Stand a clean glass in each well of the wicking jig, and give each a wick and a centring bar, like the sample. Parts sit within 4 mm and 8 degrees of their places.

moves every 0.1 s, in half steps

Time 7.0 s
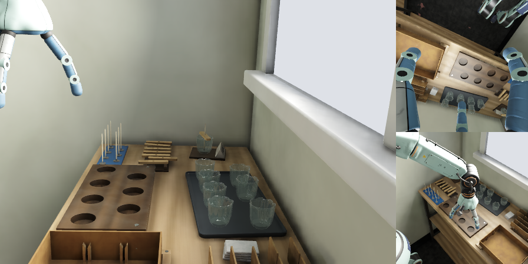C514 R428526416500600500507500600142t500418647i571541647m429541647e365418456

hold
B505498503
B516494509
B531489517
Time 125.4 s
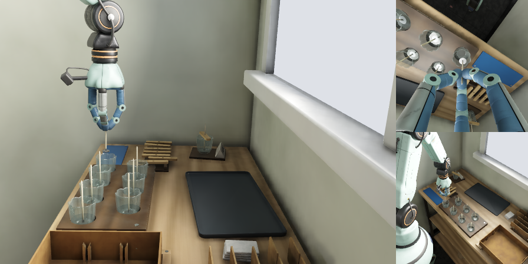C514 R445559494500600500495500600000t500493647i507504646m493504646e403423471

hold
R500500500
R499512498
R500532496
R500546496
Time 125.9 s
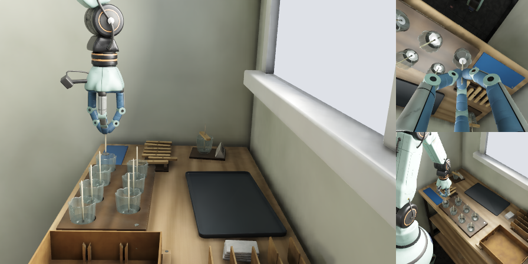C514 R445562493500600500495500600000t500493647i507504646m493504646e406425472

R501550497
R500544500
R500534500
R500524500
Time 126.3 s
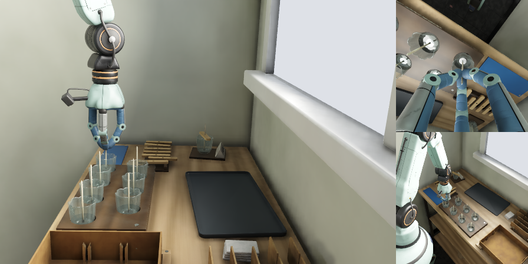C514 R445571493500600500495500600000t500493647i507504646m493504646e413430475

R498518501
R497514504
hold
Ri496497498m505498497
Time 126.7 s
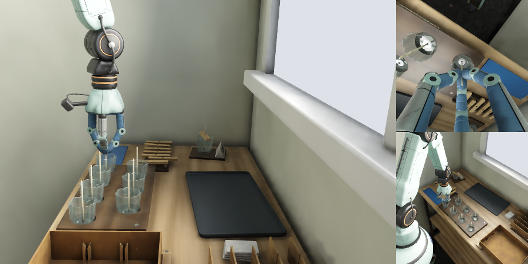C514 R445573494500600500495500600000t500493646i507504646m493503646e415431476

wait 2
R500502500t500502499i498499499m503499499
R500500500t500499500i499500500m500500501
Rt500498500i502501500m498501500
Rt500496500i503502500m496502500
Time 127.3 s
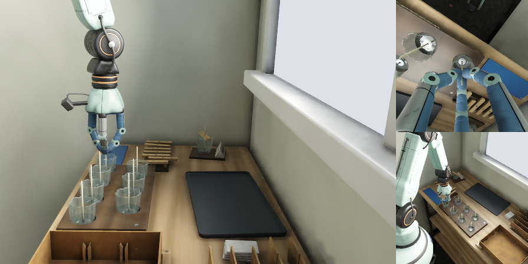C514 R445573494500600500495500600001t500491647i508504646m492504646e414431476

Rt500493500i506504500m494504500
Rt500493500i506504500
Rt500496500i504502501
hold
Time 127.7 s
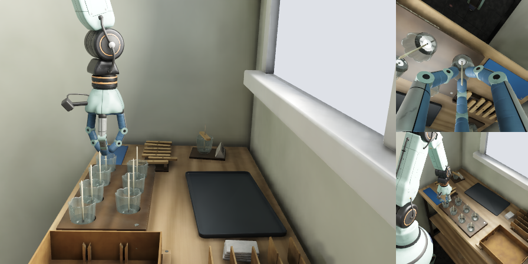C514 R445573494500600500495500600014t500485647i513508646m487507646e415431476

R501498502t500499500i501501500m498501500
R513494509i501501500
R528492522500498500500
R549502536500496500500t500499500
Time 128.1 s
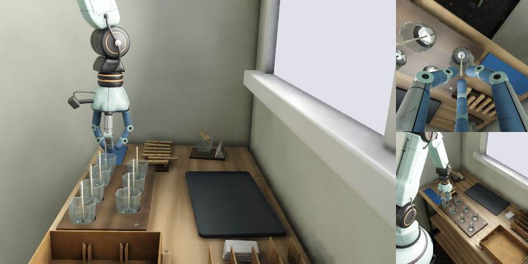C514 R448572496500600500495500600017t500484647i514508646m486508646e415431477

R564514549500494500500
R572520556500494500500
R571522554500496500500
R566520548502496499500
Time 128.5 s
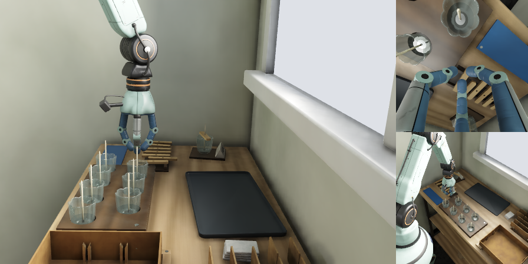C514 R464577508499600499491501600018t500483646i514508646m485508646e423440483

R559518542502496499500
R545512533
R532510524501498497500
R515504513
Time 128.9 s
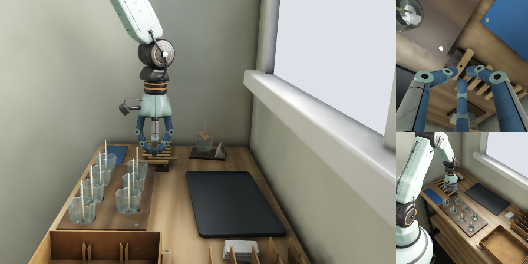C514 R473579515500600500489500599018t500483646i514508646m485508646e428447487

R504502505
hold
R500500500
Rt500497499
hold
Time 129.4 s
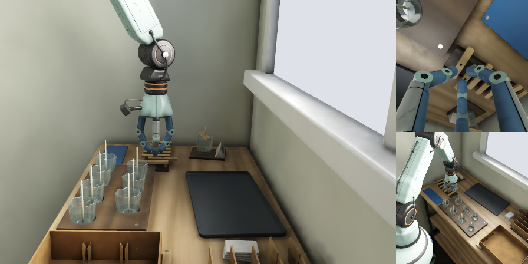C514 R473579515500600500489500599018t500482646i514508646m485508646e428447488

Rt500496499
Rt500495500
Rt500494501
Rt500495501
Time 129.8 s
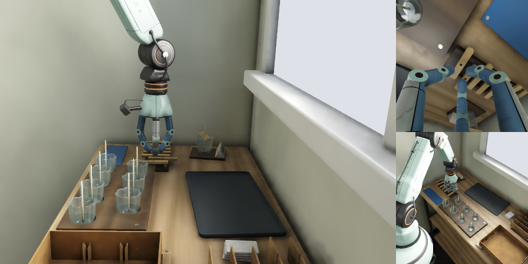C514 R473579515500600500489500599022t500476646i514508646m485508646e428447488

hold
hold
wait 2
R503516501
R505530502
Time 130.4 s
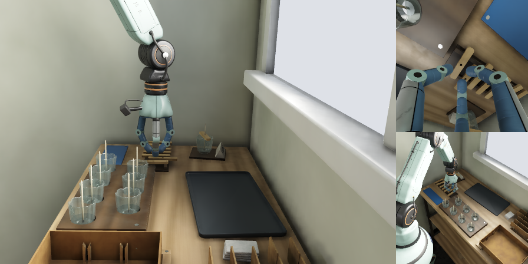C514 R474581515500600500489500599024t500474646i514508646m485508646e429448488

R505530502
R502522499
R500510500500498500500
R500504500
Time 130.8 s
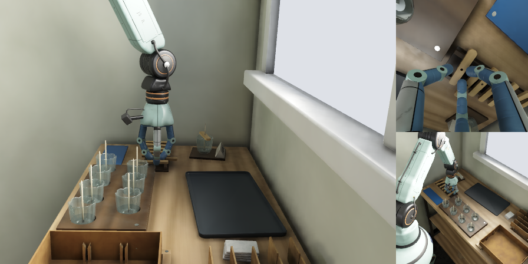C514 R474585515500600500488500599024t500474646i514508646m485508646e431452489

R501500497500500500500
R501500493
R500500491
R499500494
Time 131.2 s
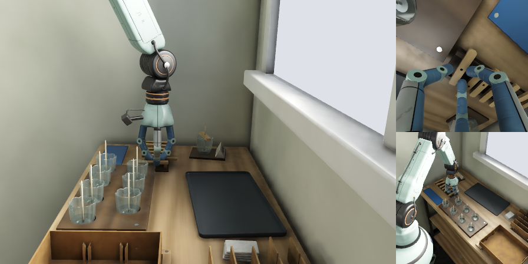C514 R474586514500600500488500599024t500474646i514508646m485508646e431452488

R500500496
R499498498
R500486500
R500476500
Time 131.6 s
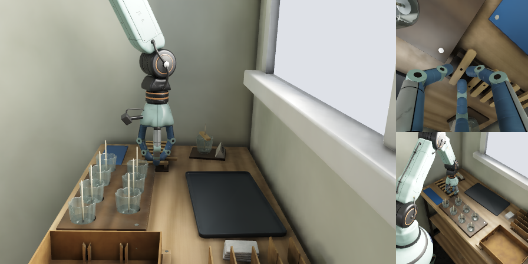C514 R474584513500600500488500599024t500474646i514508646m485508646e431451488

R500482500
hold
R500500500
hold
Rt500501500
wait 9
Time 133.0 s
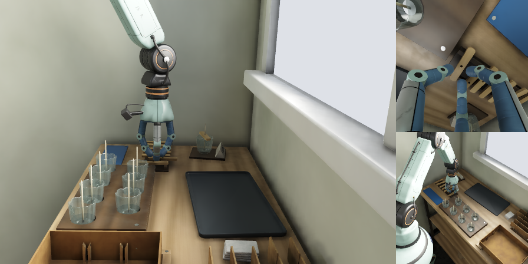C514 R474582513500600500488500599023t500475646i514508646m485508646e430449487

R501512502
R502524504500498500500
R501526502
R500518500
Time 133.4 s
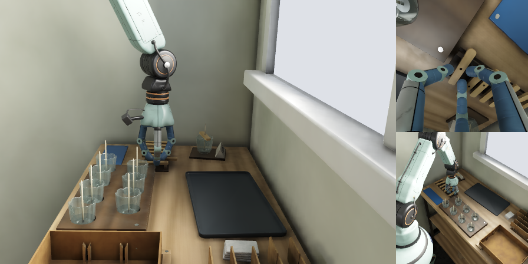C514 R474586514500600500487500599023t500475646i514508646m485508646e431452488

R500510500
R500504500
Rm499500501
Rm499501501
Rt500504500i497498500m503498500
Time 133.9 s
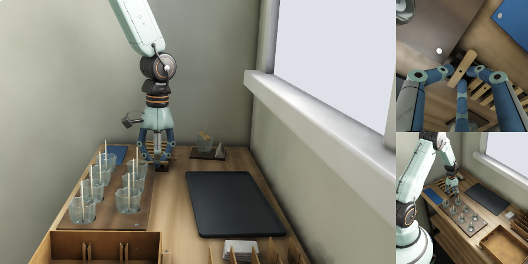C514 R474587514500600500487500599023t500475646i514508646m485508646e432453489

Rm503498500
hold
Rt500504500i497498500m503498500
hold
Rt500503501
Rt500504500i498498500m502498500
